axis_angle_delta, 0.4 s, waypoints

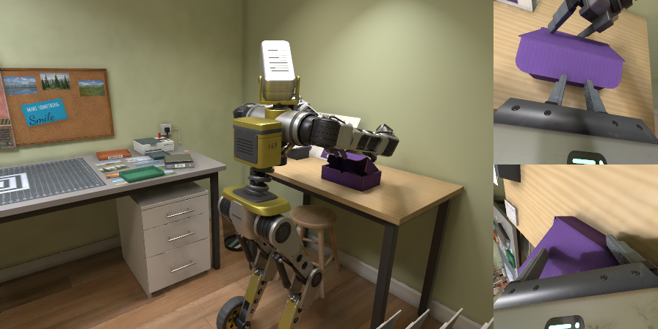R 566 -28 95, -10 61 -79, 51 -65 -56, 110. L 395 -61 158, 70 -2 -71, -2 -100 0, 34. Base. Camera -828 -871 531, 61 74 -29, 78 -63 1

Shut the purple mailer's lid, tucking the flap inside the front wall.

right position: -0.3 0.0 0.0; rotation: -0.09 0.99 -0.06 1.0
left position: 1.4 0.1 -4.0; rotation: -0.33 -0.86 -0.38 0.5; gripper: 3.4
base: 0.0 0.0 0.0
